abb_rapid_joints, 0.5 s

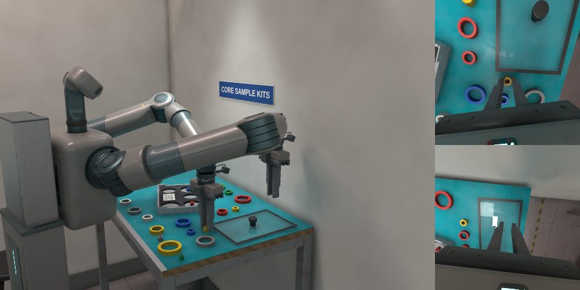R joints 123 54 -121 98 -72 83 -127, 600 -389 129, 0 0 -100, -26 -96 0, 22. L joints 112 -22 -109 91 113 -64 104, 393 -257 22, 0 0 -100, 2 -100 0, 25. Torso joints 568. Camera -435 -1243 612, 65 73 -22, 74 -67 -1
T_ROB_R: MoveAbsJ [122.7,53.7,-121.3,98.0,-72.4,83.5,-126.5], vmax, fine, tool0;
T_ROB_R: g_MoveTo 22.1;
T_ROB_L: MoveAbsJ [112.4,-21.9,-109.2,90.5,112.7,-63.8,104.5], vmax, fine, tool0;
T_ROB_L: g_MoveTo 24.6;
Set_torso [567.6];

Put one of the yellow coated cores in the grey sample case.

T_ROB_L: MoveAbsJ [114.7,-19.9,-106.4,91.3,114.5,-66.4,103.5], vmax, fine, tool0;
T_ROB_L: g_MoveTo 13.0;
